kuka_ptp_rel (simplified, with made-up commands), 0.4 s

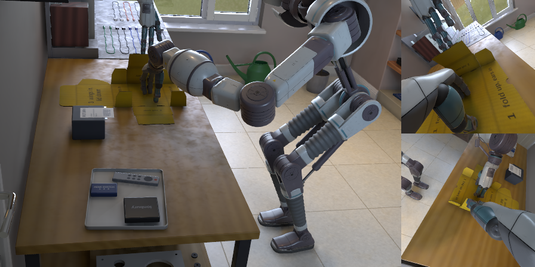R joints 126 52 -89 98 94 -91 -32, 711 -299 953, -11 -55 -83, 17 81 -56, 35, tips 72 128 91, 37 178 119, 6 189 127. L joints 93 33 -67 97 77 -62 -20, 728 -29 783, 0 0 -100, -26 97 0, 60, tips 21 -18 153, 30 -98 155, 6 -99 155. Torso joints 354. Base. Camera 1028 1817 1633, -24 -85 -48, -97 22 9

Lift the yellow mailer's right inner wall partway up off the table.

R: PTP_REL {A1 -1.50, A2 4.54, A3 0.99, A4 -1.49, A5 -0.85, A6 -0.29, A7 -6.05}
R: GRIP(35.1)
R: SET_index({index_x -0.3, index_y -0.4, index_z 1.9})
L: PTP_REL {A1 -0.01, A2 0.03, A3 0.02, A4 -0.05, A5 0.09, A6 0.03, A7 -0.10}
L: GRIP(59.4)
